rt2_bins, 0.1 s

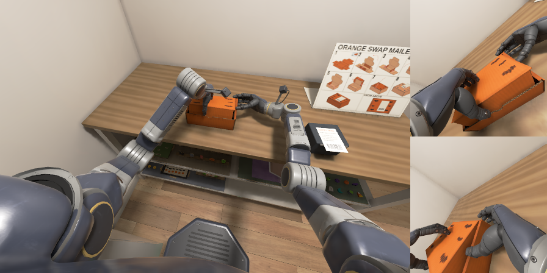R 685 -23 72, -20 97 -16, 97 18 -15, 82, tips 16 -2 124, 21 95 125, 4 95 125, -12 96 121, -28 96 107. L 609 107 100, 13 -1 -99, -99 6 -13, 79, tips 15 -1 125, 21 -95 125, 4 -95 125, -13 -95 121, -27 -93 108. Base. Head 12 53. Camera 104 15 539, 59 12 -80, 20 -98 0

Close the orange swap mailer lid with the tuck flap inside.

0 128 128 128 128 128 128 43 128 128 128 128 128 128 128 128 128 128 128 128 128 128 128 128 128 127 129 138 128 57 128 129 128 128 128 128 128 128 128 128 128 128 128 128 128 128 128 128 128 128
